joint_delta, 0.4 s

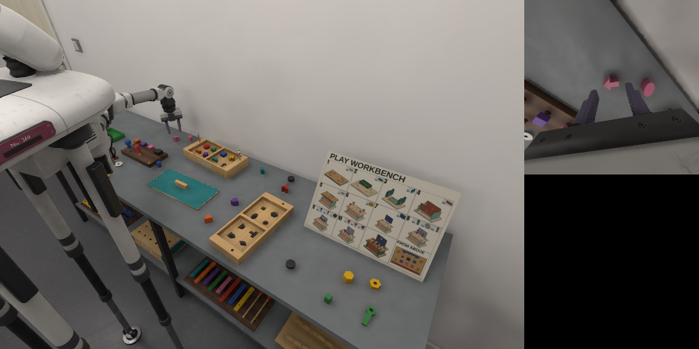R joints -45 95 103 61 79 81 -56, 871 180 887, 0 0 -100, 67 -74 0, 48. Torso joints 656. Base. Camera -287 -790 1651, 74 29 -61, 35 -94 -3

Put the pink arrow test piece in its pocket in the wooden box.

R504470514490517475566500
